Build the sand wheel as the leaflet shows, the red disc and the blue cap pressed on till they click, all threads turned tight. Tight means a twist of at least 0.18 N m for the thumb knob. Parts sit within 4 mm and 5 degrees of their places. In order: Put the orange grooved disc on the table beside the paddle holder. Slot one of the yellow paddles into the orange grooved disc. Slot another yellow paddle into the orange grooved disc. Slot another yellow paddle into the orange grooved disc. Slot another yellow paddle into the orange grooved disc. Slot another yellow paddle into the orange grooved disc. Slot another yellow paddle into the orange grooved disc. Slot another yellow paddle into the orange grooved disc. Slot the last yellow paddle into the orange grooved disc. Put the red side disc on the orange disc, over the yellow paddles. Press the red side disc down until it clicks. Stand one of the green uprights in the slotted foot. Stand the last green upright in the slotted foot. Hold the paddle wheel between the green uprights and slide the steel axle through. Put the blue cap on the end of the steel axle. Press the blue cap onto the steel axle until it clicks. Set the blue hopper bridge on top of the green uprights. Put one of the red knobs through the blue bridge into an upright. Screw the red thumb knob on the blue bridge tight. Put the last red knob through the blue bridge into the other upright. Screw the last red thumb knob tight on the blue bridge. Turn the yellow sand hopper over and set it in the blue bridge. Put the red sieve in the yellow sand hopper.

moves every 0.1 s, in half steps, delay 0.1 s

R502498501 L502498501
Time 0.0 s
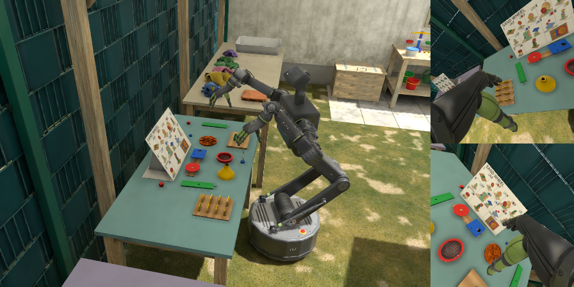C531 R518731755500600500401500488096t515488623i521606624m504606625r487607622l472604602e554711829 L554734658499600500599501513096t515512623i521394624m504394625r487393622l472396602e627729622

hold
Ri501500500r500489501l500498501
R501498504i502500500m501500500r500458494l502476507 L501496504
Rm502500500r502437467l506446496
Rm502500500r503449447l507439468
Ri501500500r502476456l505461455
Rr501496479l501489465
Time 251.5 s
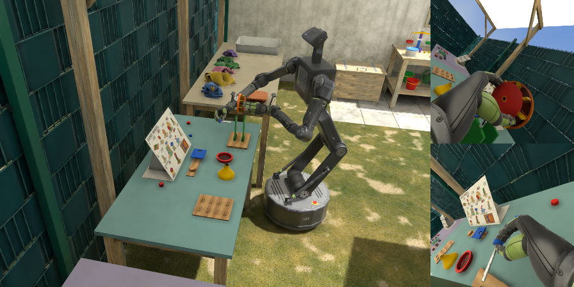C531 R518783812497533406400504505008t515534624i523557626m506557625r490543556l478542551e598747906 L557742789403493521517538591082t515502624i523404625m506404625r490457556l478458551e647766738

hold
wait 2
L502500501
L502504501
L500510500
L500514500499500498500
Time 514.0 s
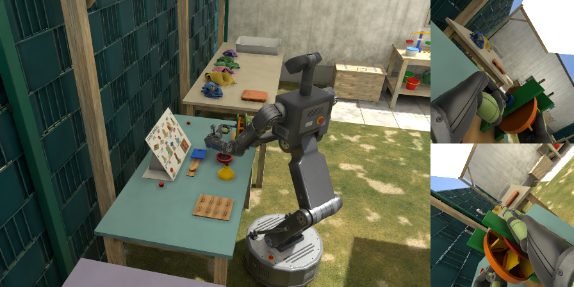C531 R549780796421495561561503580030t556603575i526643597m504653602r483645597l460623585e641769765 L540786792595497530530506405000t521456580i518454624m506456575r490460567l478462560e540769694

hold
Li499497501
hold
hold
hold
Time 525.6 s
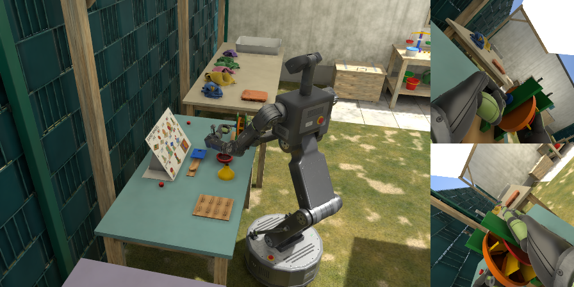C531 R549780798420496560560503580030t556603575i526643597m504653602r483645597l460623585e642769766 L540786792595497530530506405000t521456580i517450625m506456575r490460567l478462560e540769694

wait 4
R500496500 L506500500
R504496499 L502498501
R508496498 L501498502
R508496500 L499498502
R506494500 L501496502i500499500
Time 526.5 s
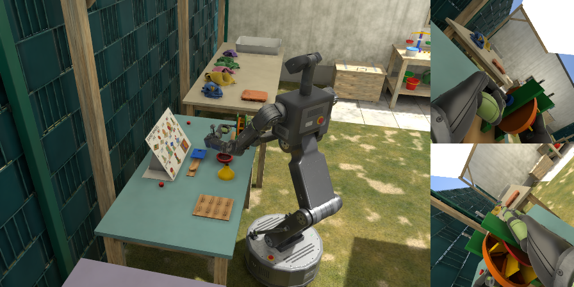C531 R550780797420495560560503580030t556603575i526643597m504653602r483645597l460623585e642769767 L540786792595497530530506405000t521456580i517449625m506456575r490460567l478462560e540768695

R504494501 L502494501i500502499
R504494501 Li500502499
L502496501
R502498499 Li500499500
R498498501 L506498500i500499500
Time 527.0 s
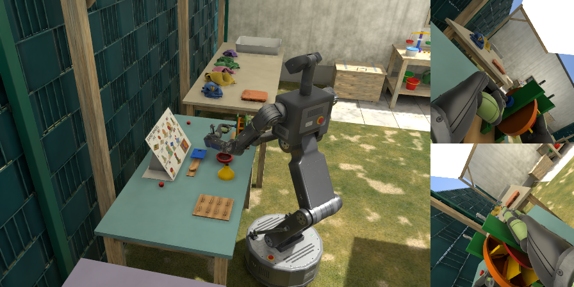C531 R551779798421495561560503580030t556603575i526643597m504653602r483645597l460623585e643769767 L539786793595497530530506405000t521456580i517454624m506456575r490460567l478462560e540768696

R496496499 L510498497
R496496499 L512498497i500499500
R496496501 L510498497
L512498499
R496496499
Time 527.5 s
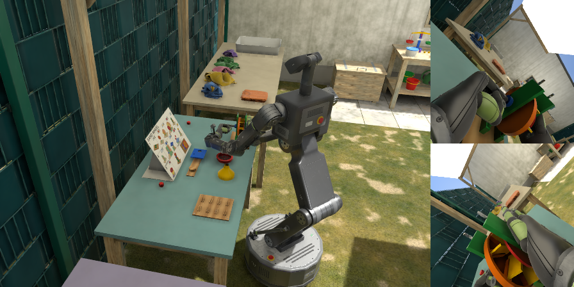C531 R550779798421495561561503580030t556603575i526643597m504653602r483645597l460623585e642769767 L540786792595497530530506405000t521456580i518454624m506456575r490460567l478462560e540768695

R496494499
hold
hold
Li499499500
hold
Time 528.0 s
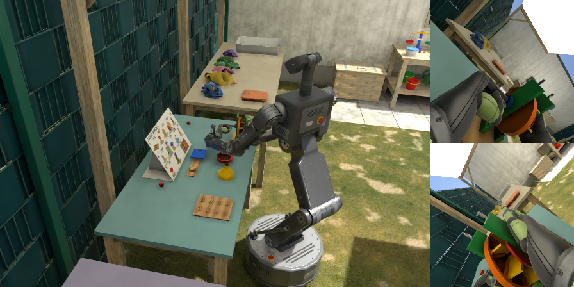C531 R550779798420496560560503580030t556603575i526643597m504653602r483645597l460623585e642769767 L540786792595497530530506405000t521456580i518454624m506456575r490460567l478462560e540768695

Li499498501
hold
Li499496501
hold
hold
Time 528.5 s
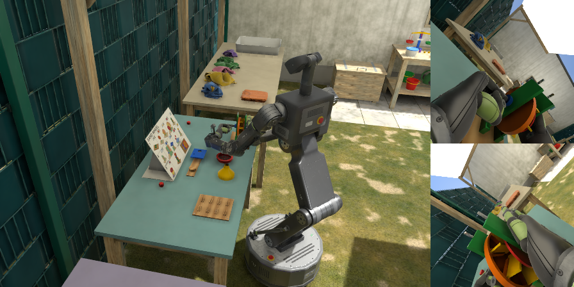C531 R550779798420496560560503580030t556603575i526643597m504653602r483645597l460623585e642769767 L540786792595497530530506405000t521456580i517452625m506456575r490460567l478462560e540768695

Li499497501
Li499497501
hold
hold
Li500501499
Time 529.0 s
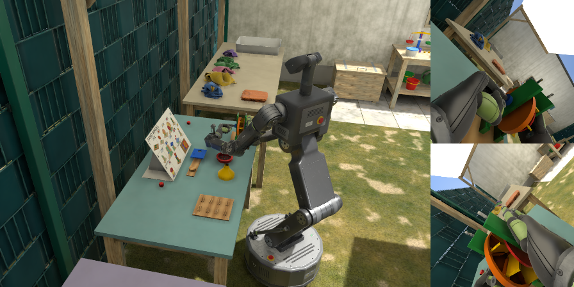C531 R550779798420496560560503580030t556603575i526643597m504653602r483645597l460623585e642769767 L540786792595497530530506405000t521456580i517450625m506456575r490460567l478462560e540768695

hold
hold
Li500503499
Li500502499
Li500503499
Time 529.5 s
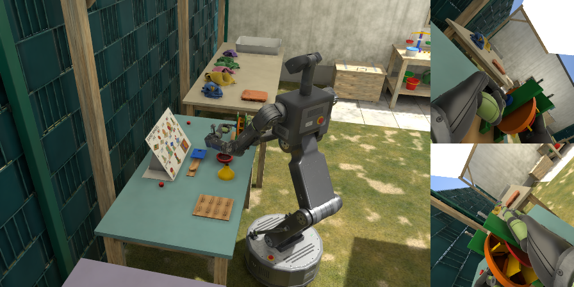C531 R550779798421496561560503580030t556603575i526643597m504653602r483645597l460623585e642769767 L540786792595497530530506405000t521456580i517449625m506456575r490460567l478462560e540768695

hold
Li500503499
Li500504499
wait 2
Li501504499
Li501505499
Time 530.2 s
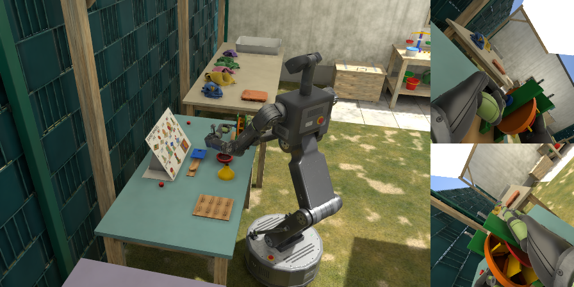C531 R550779798421496561560503580030t556603575i526643597m504653602r483645597l460623585e642769767 L540786792595497530531506405000t521456580i517451625m506456575r490460567l478462560e540768695

hold
hold
hold
L512498499i500504498
Li500505498
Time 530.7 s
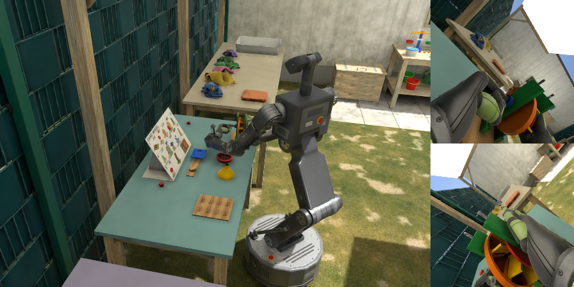C531 R550779798420496560560503580030t556603575i526643597m504653602r483645597l460623585e642769767 L540786792595497530531506405000t521456580i517452625m506456575r490460567l478462560e540768695

Li500504499
Li500502499
Li501504498
Li500502499
Li500502499
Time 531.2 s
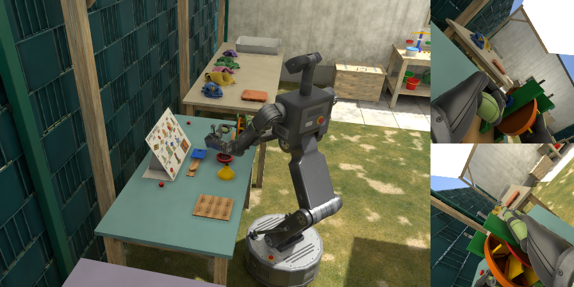C531 R550779798420496560560503580030t556603575i526643597m504653602r483645597l460623585e642769767 L540786792595497530530506405000t521456580i518455624m506456575r490460567l478462560e540768694

hold
hold
Li499499500
Li499498501
hold
Li500501500
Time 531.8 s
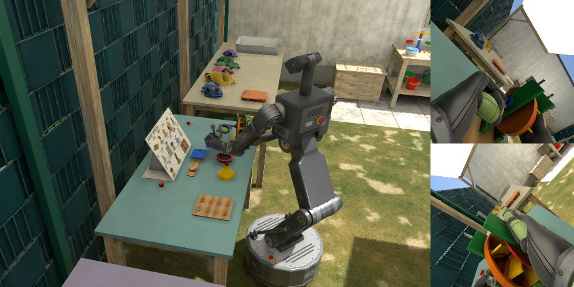C531 R550779798420496560560503580030t556603575i526643597m504653602r483645597l460623585e642769767 L540786792595497530530506405000t521456580i518454624m506456575r490460567l478462560e540768695

Li500501500
hold
hold
hold
hold
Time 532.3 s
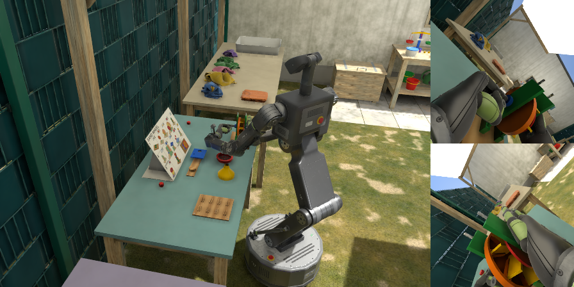C531 R550779798420496560560503580030t556603575i526643597m504653602r483645597l460623585e642769767 L540786792595497530530506405000t521456580i517453624m506456575r490460567l478462560e540768694

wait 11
Li499500500
hold
hold
Li500501500
hold
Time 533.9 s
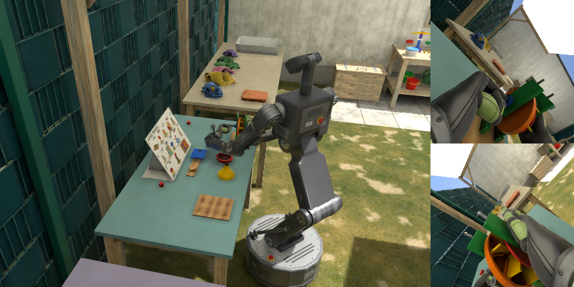C531 R550779798420496560560503580030t556603575i526643597m504653602r483645597l460623585e642769767 L540786792595497530530506405000t521456580i517451625m506456575r490460567l478462560e540768694

hold
Li500502499
hold
Li500503499
Li501505498
L515500500
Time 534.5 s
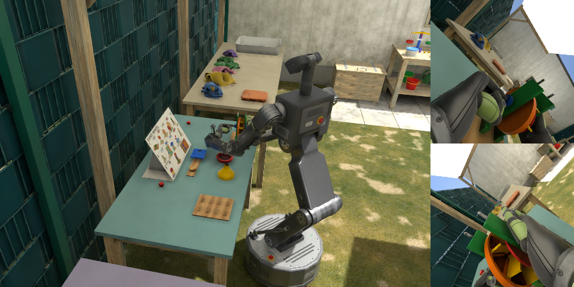C531 R550779798420496560560503580030t556603575i526643597m504653602r483645597l460623585e642769767 L540786792595497530530506405000t521456580i517451625m506456575r490460567l478462560e540768694

R494496500 Li500504499
L516500500i499500500
R492494500 L516500500
R492494502 L517502502i500504499
L519502501
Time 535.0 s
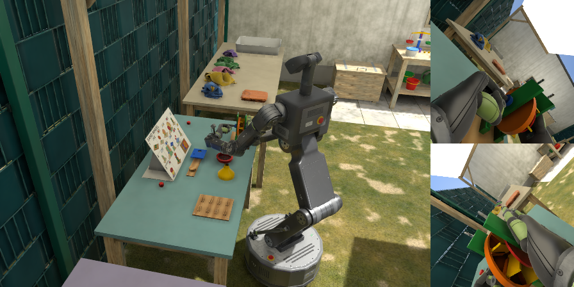C531 R550779798420496560560503580030t556603575i526643597m504653602r483645597l460623585e642769767 L540786792595497531531506405000t521456580i517450625m506456575r490460567l478462560e540768694

R492494502
L519502501
Li500502499
hold
Li500501500
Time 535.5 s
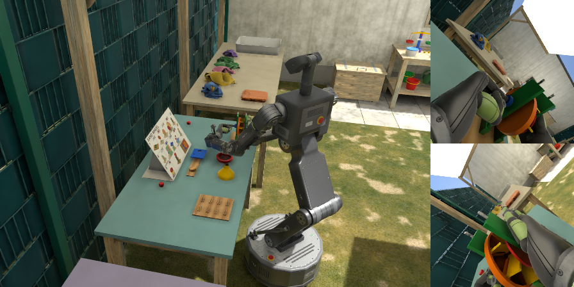C531 R549779798420496560560503580030t556603575i526643597m504653602r483645597l460623585e642769767 L540786793595497531531506405000t521456580i517453624m506456575r490460567l478462560e540768695

hold
hold
hold
Li500501500
hold
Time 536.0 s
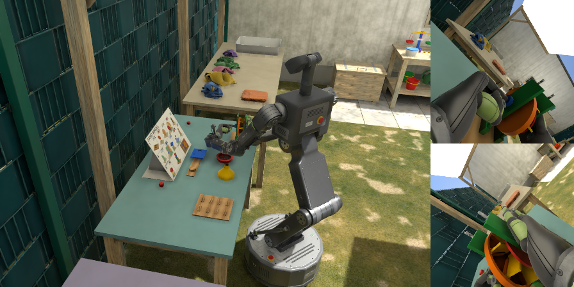C531 R549779798420496560560503580030t556603575i526643597m504653602r483645597l460623585e642769767 L540786793595497531531506405000t521456580i517453624m506456575r490460567l478462560e540768695

hold
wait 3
Li500503499
hold
hold
R490494503 Li500503499
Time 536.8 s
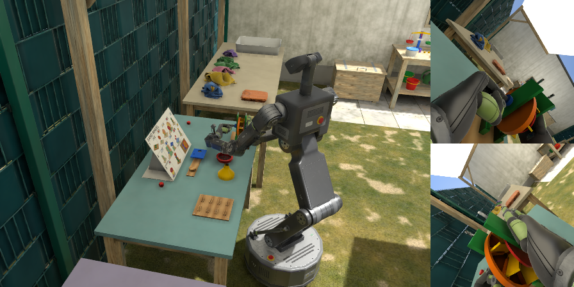C531 R549779798420496560560503580030t556603575i526643597m504653602r483645597l460623585e642769767 L540786793595497531531507405000t521456580i517451625m506456575r490460567l478462560e540768695

L520502499
R488492501 Li500503499
L523502500i501504499
R486492502
hold
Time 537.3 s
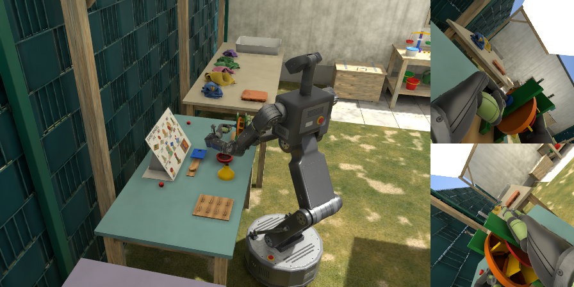C531 R549779798420496560560503580030t556603575i526643597m504653602r483645597l460623585e642769767 L540786793595497531531506405000t521456580i517451625m506456575r490460567l478462560e540769695

R486492502
R486492504 Li500505498
L525500502i500506498
hold
R486492502
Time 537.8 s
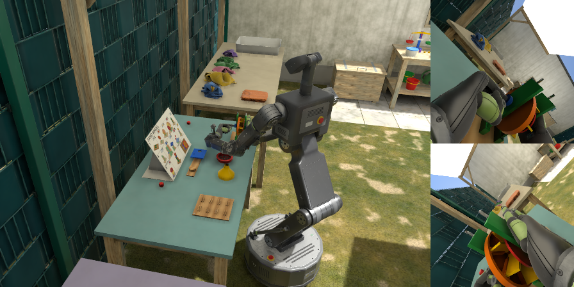C531 R549779798420496560560503580030t556603575i526643597m504653602r483645597l460623585e642769767 L540786793595497531532506405000t521456580i517451625m506456575r490460567l478462560e540769695

Re480490501 Li501506498
hold
L527502499i501506498
hold
hold
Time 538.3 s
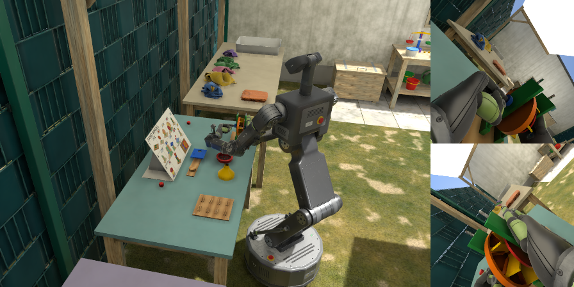C531 R549779798420496560560502580030t556603575i526643597m504653602r483645597l460623585e641768768 L540786793595497531532506405000t521456580i517451625m506456575r490460567l478462560e540769695

hold
Li501507497
hold
hold
Li501507498
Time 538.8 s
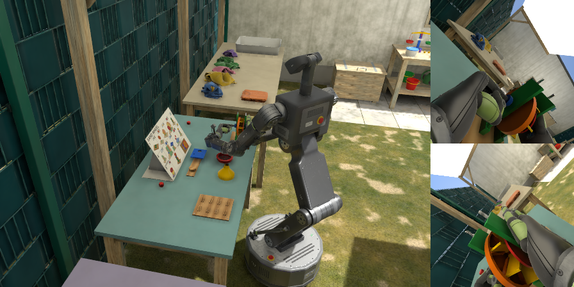C531 R549779798420496560560502580030t556603575i526643597m504653602r483645597l460623585e641768768 L540786793595497532532506405000t521456580i517451625m506456575r490460567l478462560e540769695

Li501506498
hold
Li501509497
hold
hold
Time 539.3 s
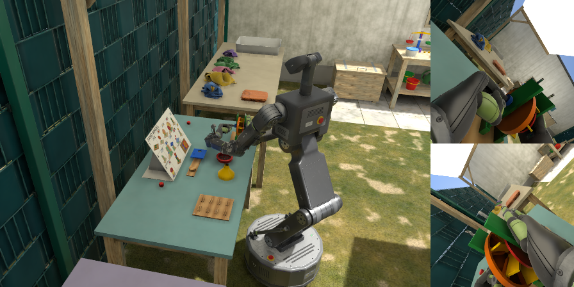C531 R549779798420496560560502580030t556603575i526643597m504653602r483645597l460623585e641768768 L540786793595497532532506405000t521456580i517451625m506456575r490460567l478462560e541769694

hold
hold
Li501506498
hold
Li501505498
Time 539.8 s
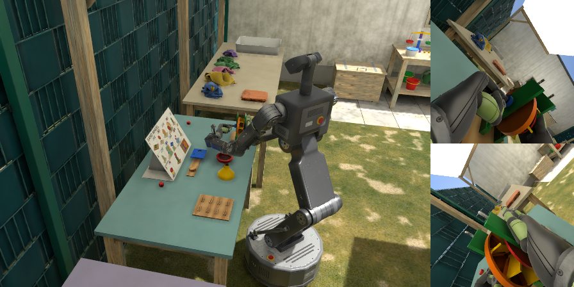C531 R549779798420496560560502580030t556603575i526643597m504653602r483645597l460623585e641768768 L540786793595497531532506405000t521456580i517453624m506456575r490460567l478462560e540769695

hold
hold
Li501506498
hold
hold
Li501504498
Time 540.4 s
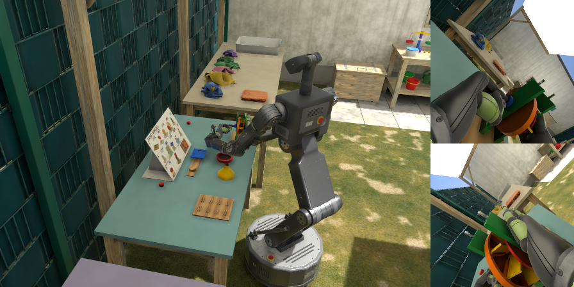C531 R549779798420496560560502580030t556603575i526643597m504653602r483645597l460623585e641768768 L540786793595497531532506405000t521456580i517453624m506456575r490460567l478462560e540769695

hold
Li500504498
hold
hold
hold
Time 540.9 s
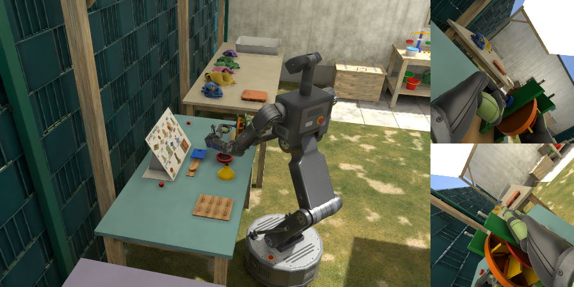C531 R549779798420496560560502580030t556603575i526643597m504653602r483645597l460623585e641768768 L540786793595497531532506405000t521456580i517453624m506456575r490460567l478462560e540769695

hold
Li500503499
Li500502499
Li500501499
hold
